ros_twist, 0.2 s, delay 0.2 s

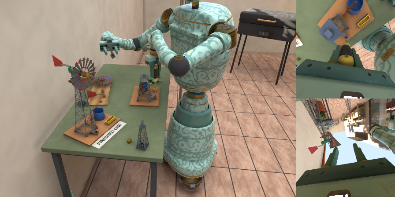R 538 -114 306, 25 97 -7, -97 25 0, 46. L 328 7 177, 0 0 -100, -100 -6 0, 33. Base. Camera 939 1034 729, -41 -75 -51, -88 48 0

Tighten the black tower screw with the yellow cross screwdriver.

right_twist: {linear: {x: 0.000, y: 0.000, z: 0.000}, angular: {x: 0.00, y: 0.00, z: 0.00}}
right_gripper: {position: 0.046}
left_twist: {linear: {x: -0.002, y: 0.004, z: -0.003}, angular: {x: 0.00, y: 0.00, z: 2.16}}
left_gripper: {position: 0.023}
cmd_vel: {linear: {x: 0.000, y: 0.000}, angular: {z: 0.00}}
